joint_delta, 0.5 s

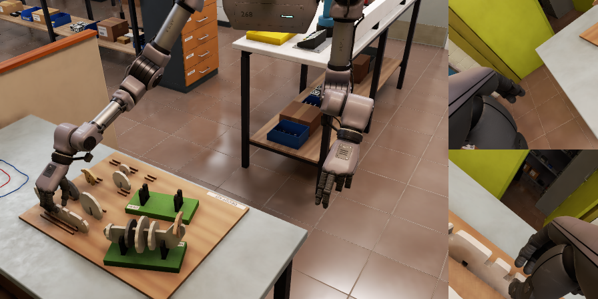R joints 17 29 53 32 -34 -4, 522 -568 78, 5 -1 -100, 96 -26 6, 19, tips 15 30 125, 22 65 125, 5 64 126, -11 40 66, -27 38 60. L joints -4 0 122 10 -79 -14, 444 241 231, 5 -1 -100, -96 26 -5, 96, tips 15 12 123, 26 -105 124, 5 -106 125, -11 -40 66, -27 -38 60. Torso joints 637. Base. Camera 1378 227 983, -79 -23 -56, -26 96 -3

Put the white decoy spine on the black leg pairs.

R536486417527542442481t500510500i500491500m500489500r500500500l500500500 L500500500501500500500t500500500i500500500m500500500r500501501l500500500 B500500500
